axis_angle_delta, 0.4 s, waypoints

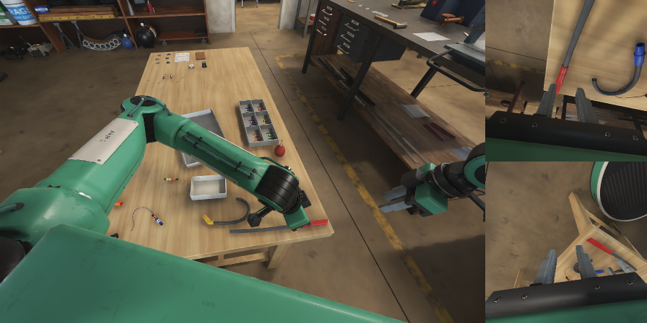R 449 -291 865, 10 29 -95, -93 37 2, 32. L 390 -84 797, 22 -41 -89, 88 47 0, 32. Base. Head 14 50. Camera 129 17 1314, 62 16 -77, 24 -97 0

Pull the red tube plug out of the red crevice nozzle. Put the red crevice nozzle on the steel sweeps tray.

right position: -1.5 7.6 -2.7; rotation: 0.25 -0.07 0.96 26.0
left position: -0.4 -0.2 -1.3; rotation: -0.37 -0.18 -0.91 5.7
